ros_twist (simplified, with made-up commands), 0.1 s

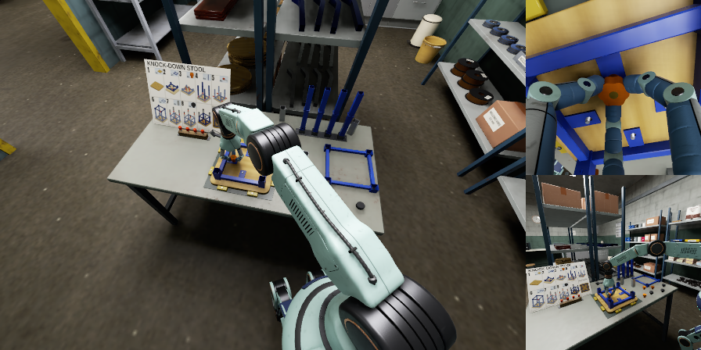R 636 209 54, -1 0 -100, 33 -94 -1, 20, tips 0 -18 144, 16 10 144, -16 9 144. Base. Camera 42 195 783, 54 -12 -84, -21 -98 0

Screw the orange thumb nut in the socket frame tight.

twist: {linear: {x: 0.000, y: 0.000, z: 0.000}, angular: {x: -0.09, y: 0.03, z: -1.97}}
gripper: {position: 0.018}
thumb: {thumb_x: 0.000, thumb_y: 0.000, thumb_z: 0.000}
index: {index_x: 0.000, index_y: 0.000, index_z: 0.000}
middle: {middle_x: 0.000, middle_y: 0.000, middle_z: 0.000}
cmd_vel: {linear: {x: 0.000, y: 0.000}, angular: {z: 0.00}}
